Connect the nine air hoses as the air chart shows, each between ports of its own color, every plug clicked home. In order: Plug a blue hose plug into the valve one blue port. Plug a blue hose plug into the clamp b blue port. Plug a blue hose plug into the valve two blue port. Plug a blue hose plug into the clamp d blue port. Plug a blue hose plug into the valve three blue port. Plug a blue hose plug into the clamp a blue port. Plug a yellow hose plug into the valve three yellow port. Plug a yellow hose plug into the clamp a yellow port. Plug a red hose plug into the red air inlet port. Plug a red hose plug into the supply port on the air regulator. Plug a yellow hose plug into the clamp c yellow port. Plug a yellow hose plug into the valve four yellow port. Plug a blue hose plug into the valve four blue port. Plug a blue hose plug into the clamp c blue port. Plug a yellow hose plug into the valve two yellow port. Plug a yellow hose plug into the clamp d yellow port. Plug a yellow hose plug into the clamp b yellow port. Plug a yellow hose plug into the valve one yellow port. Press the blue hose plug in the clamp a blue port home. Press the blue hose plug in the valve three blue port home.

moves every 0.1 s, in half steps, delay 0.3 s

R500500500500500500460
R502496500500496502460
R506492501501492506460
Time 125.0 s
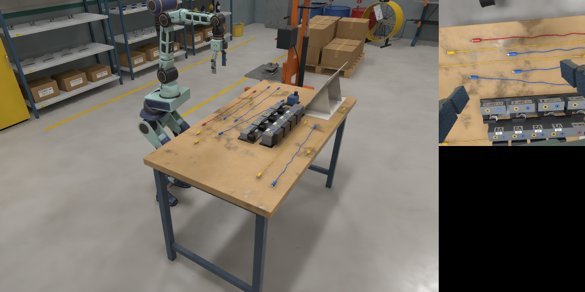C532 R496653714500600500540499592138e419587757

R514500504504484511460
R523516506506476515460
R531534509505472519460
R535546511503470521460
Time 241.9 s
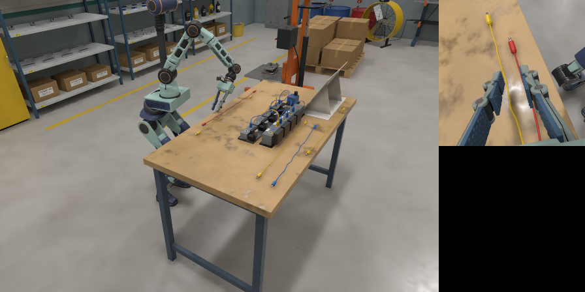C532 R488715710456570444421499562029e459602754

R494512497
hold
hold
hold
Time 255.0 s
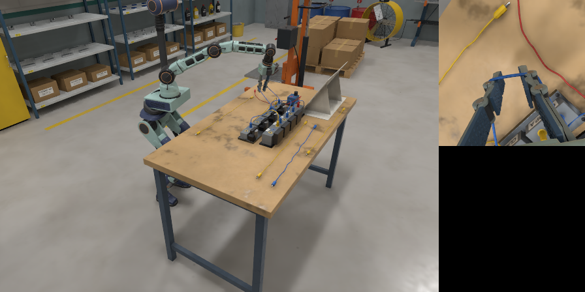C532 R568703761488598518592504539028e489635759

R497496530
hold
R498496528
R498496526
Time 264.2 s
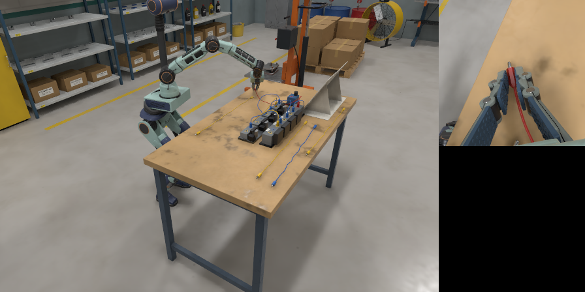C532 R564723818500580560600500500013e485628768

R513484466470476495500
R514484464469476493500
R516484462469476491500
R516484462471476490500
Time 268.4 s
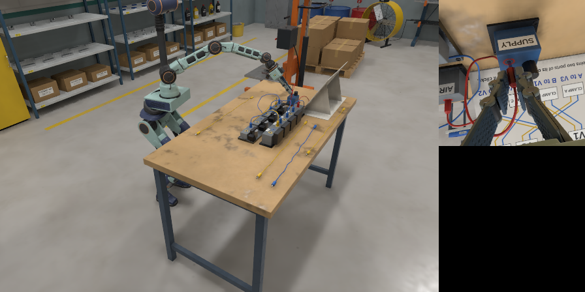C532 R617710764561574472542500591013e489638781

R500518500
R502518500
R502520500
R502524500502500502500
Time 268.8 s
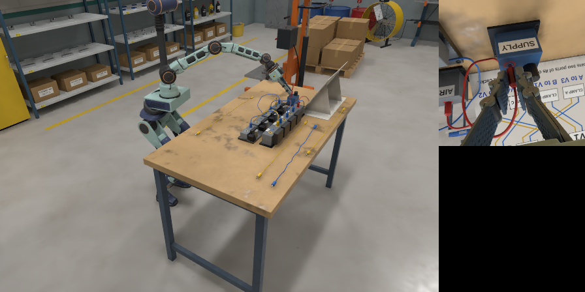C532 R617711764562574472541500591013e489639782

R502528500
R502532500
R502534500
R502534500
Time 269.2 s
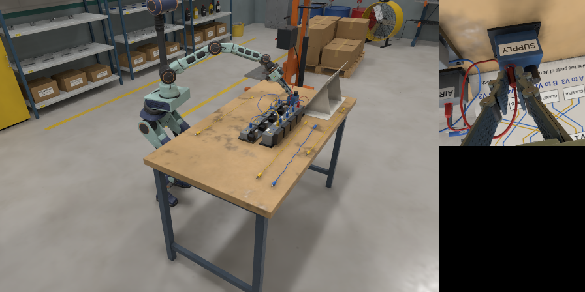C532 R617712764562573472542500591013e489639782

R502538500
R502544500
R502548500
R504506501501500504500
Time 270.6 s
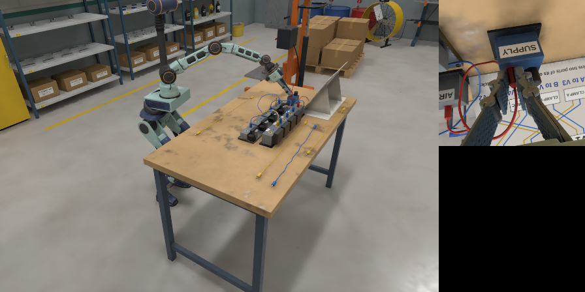C532 R617713764562573472542499591013e489639782

hold
hold
hold
R500500500500500500516
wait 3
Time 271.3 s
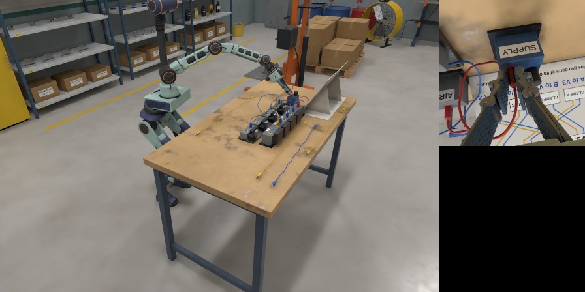C532 R617713764562573472542499591013e489639782

R498498502500500502500
R489490504501500504500
R476478509503504507500
R460466512504512513500
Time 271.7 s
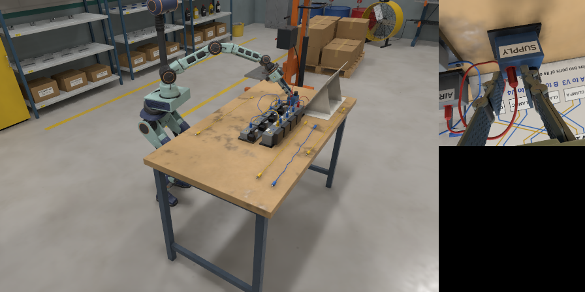C532 R617713764562573472542499591029e489639782

R447460516507518517500
R439472517511524520500
R437486513513526522500
R440496511515528523500
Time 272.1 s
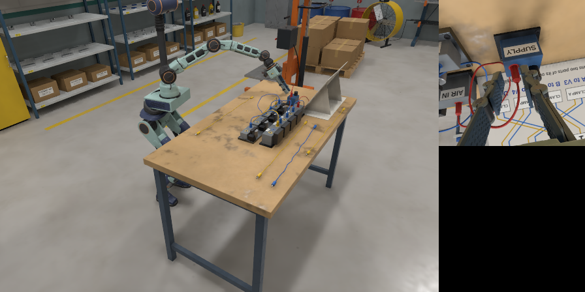C532 R610708766555578471547500588029e487635783

R438502509517530521500
R440504509517530521500
R444504508517528521500
R446506508517528519500
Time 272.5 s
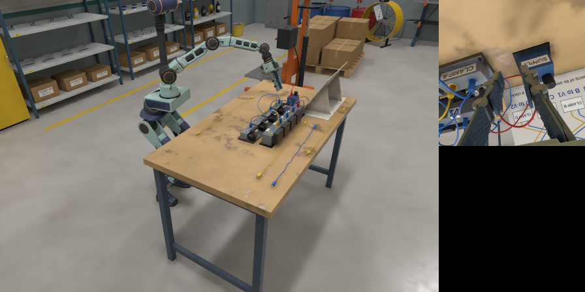C532 R597705769536589471563500577029e485632783

R448506508520530517500
R450506507520530515500
R453506505522530516500
R455506505522530514500
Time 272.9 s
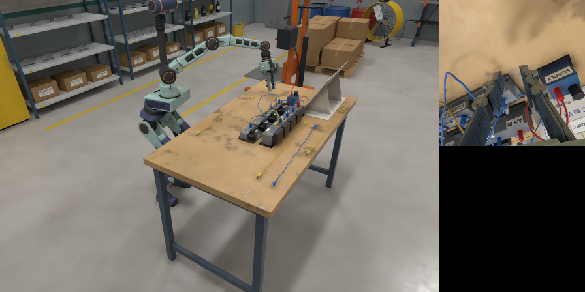C532 R584705772518596477578500562029e485631781

R457506503522528514500
R457506503523528512500
R459504504525528510500
R461504504525528508500
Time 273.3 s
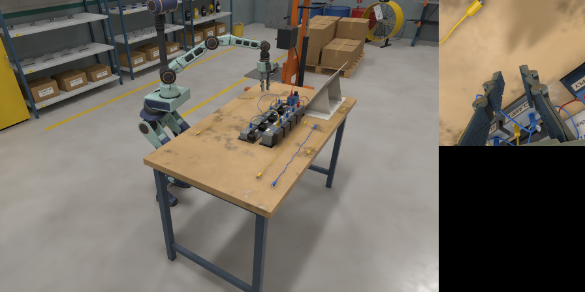C532 R574707773504600491590500543029e484629777

R464504500525528508500
R465506501525528506500
R466506499526528504500
R466506499528526504500
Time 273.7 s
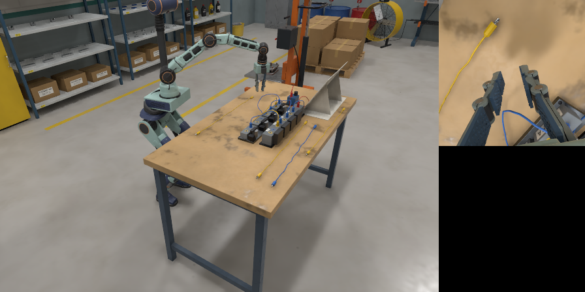C532 R565708774497600509597501523029e481623772

R468506499528526502500
R470506497526526500500
R470506497527526498500
R474506498527526498500
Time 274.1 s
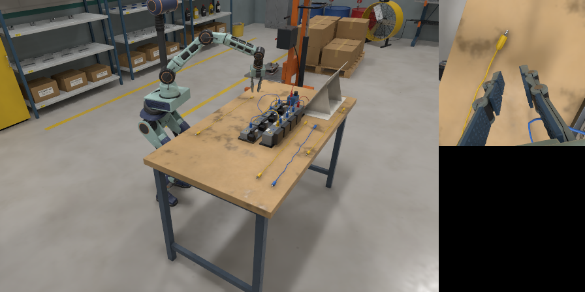C532 R558709774498595530600501502029e477617764

R474508498527526496500
R474508500527524494500
R474508498527524494500
R478510499526526492500
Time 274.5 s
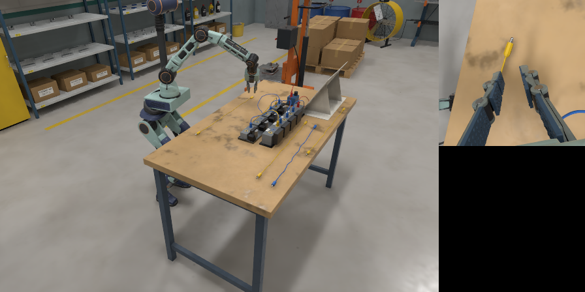C532 R552710773508587548598501482029e470611757

R478512499526526492500
R480512501526524490500
R482514501526524488500
R484516502524524486500
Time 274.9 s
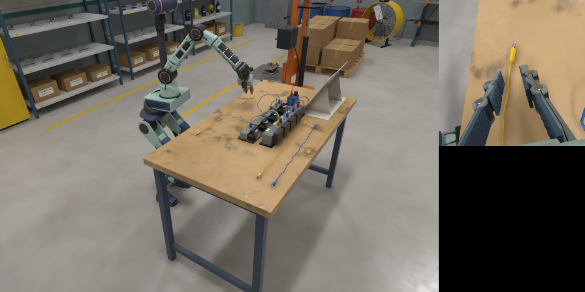C532 R547712773524575562593501463029e464606750

R486520502523524485500
R491526505520520489500
R493530505513514492500
R497526506507506495500
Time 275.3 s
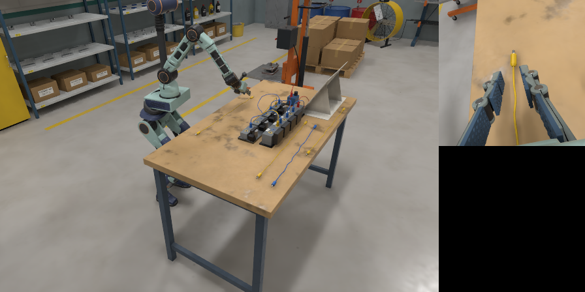C532 R543716773543559568584501447029e460606742

R499520506
R499512504
hold
hold
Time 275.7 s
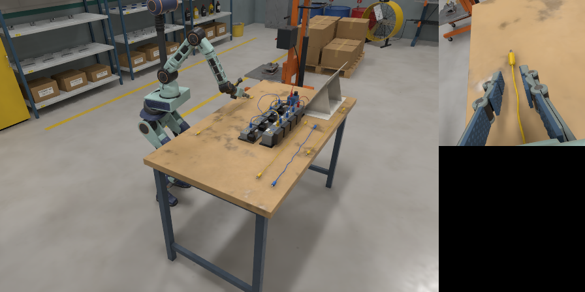C532 R542721774552550569579501439029e463610736

R502498502500500500497
R514502516
R527504533500498500500e519510519
R536506544500496500500
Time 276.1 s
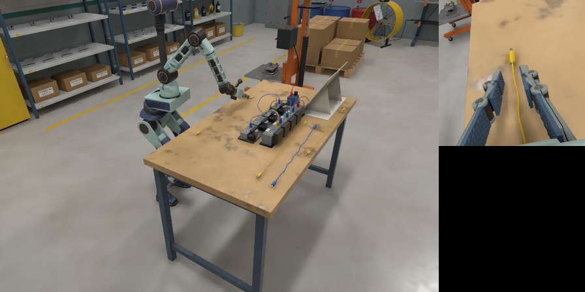C532 R542722774552550569580501439029e464611736

R539508549498496498500
R534514542
R526518530500498500500
R515522519
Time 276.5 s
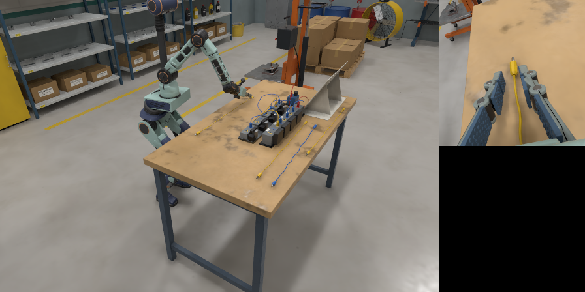C532 R548723782550550570581501441026e467612739

R506522511
R503516507
R503510505
R502506502
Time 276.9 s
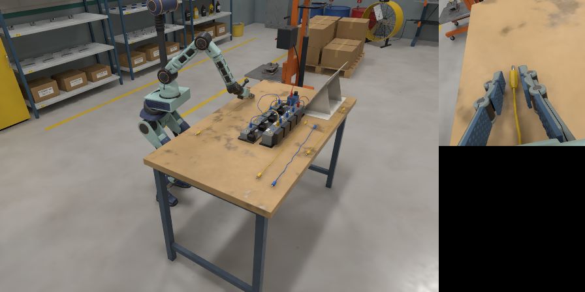C532 R553728788549550571582501442026e472617740

hold
hold
R500504502500500500474
hold
R500504502
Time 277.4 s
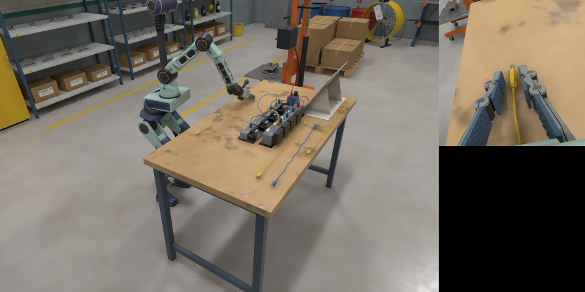C532 R553729789550550571582500442026e474619740

hold
hold
hold
hold
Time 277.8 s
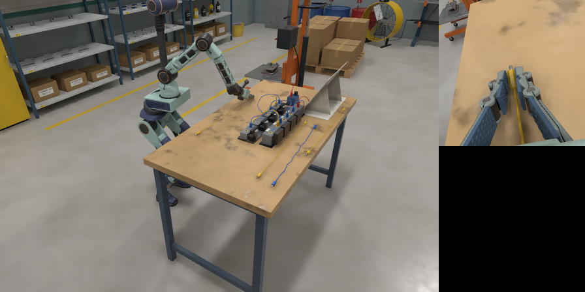C532 R554729789550549571582500442013e474619740

hold
R498492498495496503500
R499476494491492507500
R498456486487484508500
R496446475480478511500
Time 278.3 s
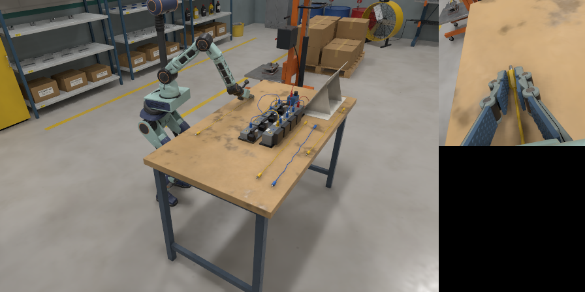C532 R554729789550549571582500442013e474619740

R493446465476476512500
R492448460476476512500
R493450454476474510500
R491450450476474510500
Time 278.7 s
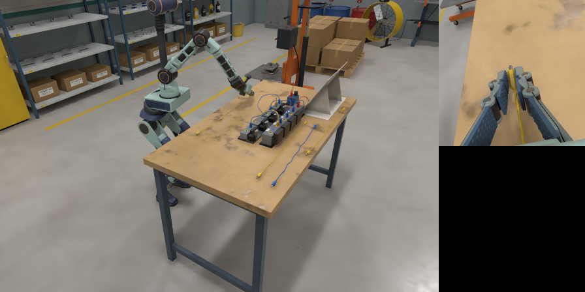C532 R553721786539560570588500452013e469612745

R492452448476474509500
R492452448474472508500
R494456444475472506500
R495458443473474504500
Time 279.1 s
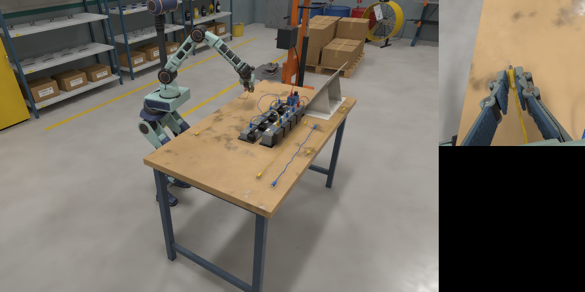C532 R551710776521575563595500469013e466608750

R493460442475474504500
R495462441475474502500
R498466437476472500500
R496466433474472500500
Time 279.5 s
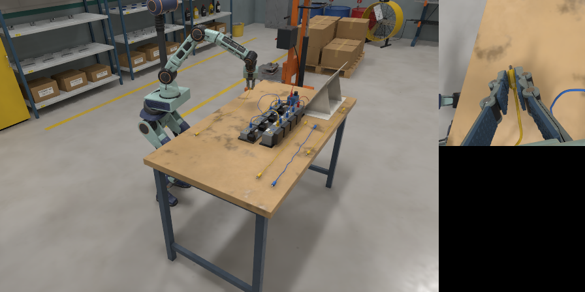C532 R549700764506587549599500489013e466608752

R497470429474474498500
R499474427474472496500
R499478425474472496500
R502482423475474494500
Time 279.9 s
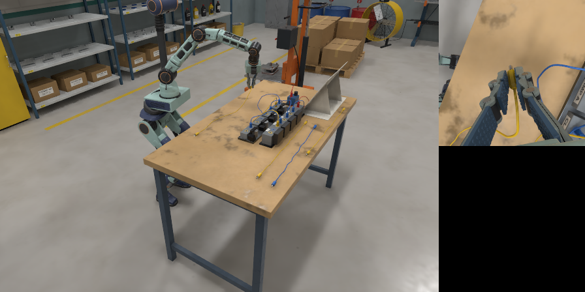C532 R548692750497595532600500509013e468609753

R502488423475474492500
R502492421475474492500
R502496419475472490500
R502500419477474488500
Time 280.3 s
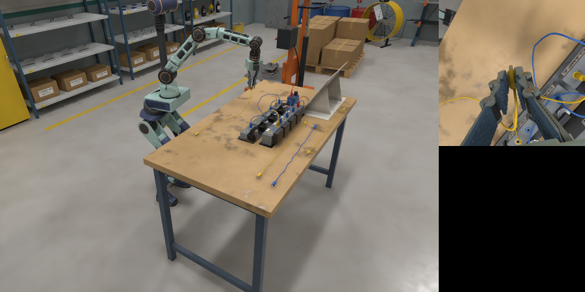C532 R548687733496599512596500530013e468609752

R500506419477474488500
R501514417478472486500
R500520421478474484500
R500524421478474483500
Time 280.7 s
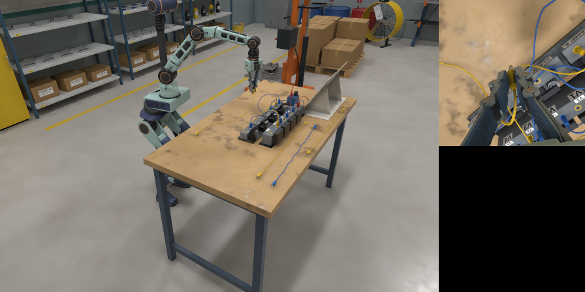C532 R549686715503600494588500548013e465607751

R501530425480474483500
R501540427481474481500
R500548433483474481500
R499554439485474481500
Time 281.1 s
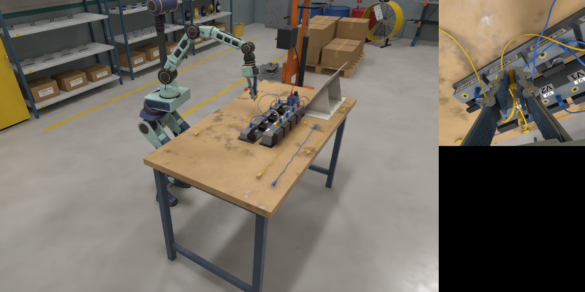C532 R549690697516597480576501565013e460604749

R501554456488480484500
R499552469492488489500
R498542484495494493500
R501526494
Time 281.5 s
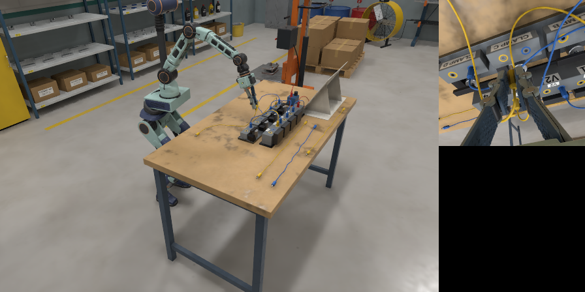C532 R549700682534590473561501579013e456603743

R500512498
hold
hold
hold
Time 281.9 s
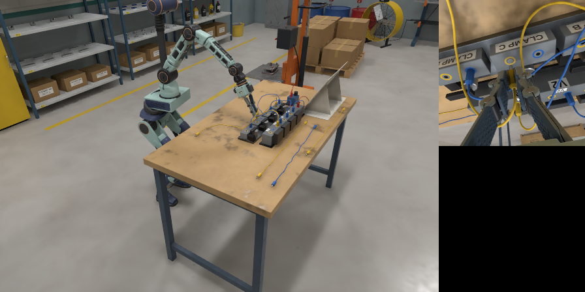C532 R549709677541587471557501582013e457604739

hold
R500502500499500496500
R500504500497500491500
R500506500495500491500
R500506500495500491500
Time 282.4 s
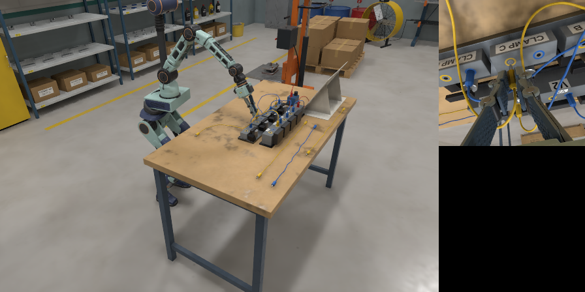C532 R549709677541587471557501582013e457604739

R500508500
R500508500
R502510500
R502510500
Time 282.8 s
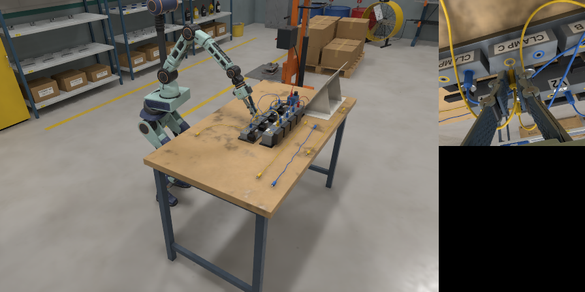C532 R549711677546583468557500582013e456604739

R500510500
R500512500
R500514500
R502514500
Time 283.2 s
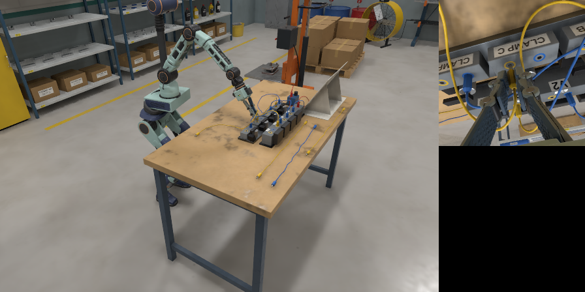C532 R549713677546583468557500582013e456604739

R502516500
R502516500
R502520500
R502524500
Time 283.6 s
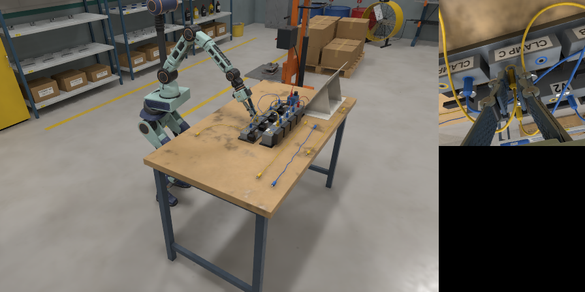C532 R549715677546583468557500582013e457605738

R502528500
R502530500
R502534500
R502536500
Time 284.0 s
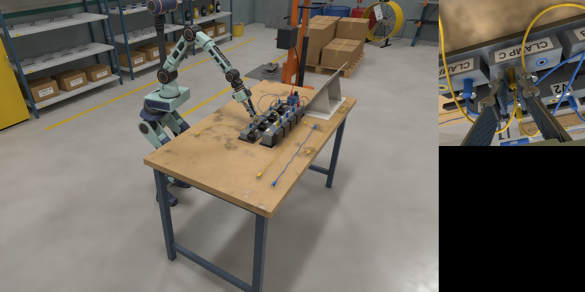C532 R549715677547582467557500582013e458605738

R502536502
R502504498502500502500
R502504500
hold
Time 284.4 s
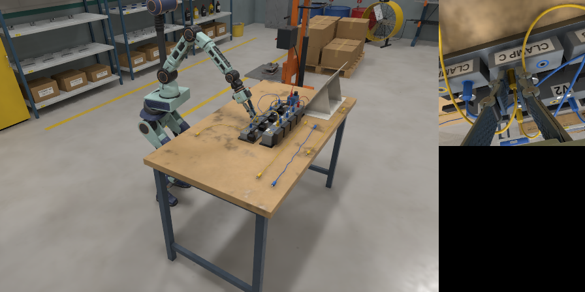C532 R549716677548581467557500582013e458606738

hold
hold
hold
R500500500
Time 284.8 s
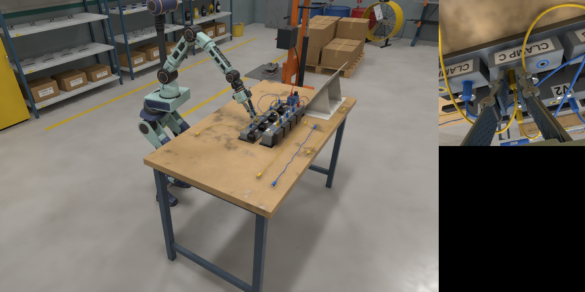C532 R549716677547582468557500582013e458606738

hold
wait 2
R500500500500500500516
hold
hold
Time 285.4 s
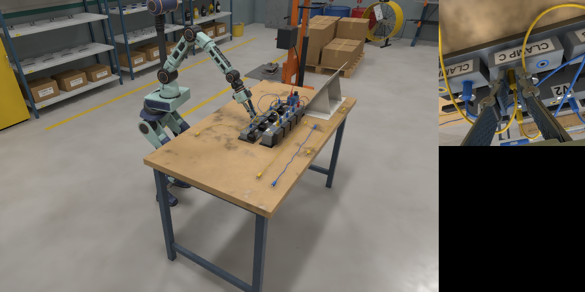C532 R549716677547582468557500582013e458605738

hold
hold
R495492503502498502500
R489482508
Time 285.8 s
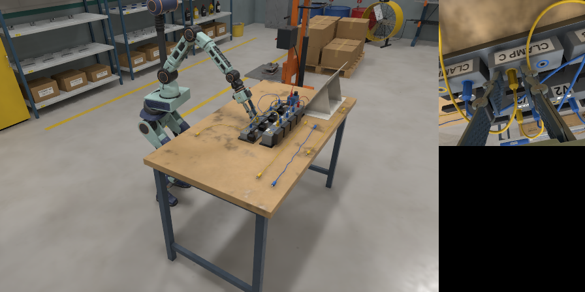C532 R549716677547582468557500582029e458605738

R484470512505492507500
R479464515508484513500
R476466510509478518500
R474474510511474520500
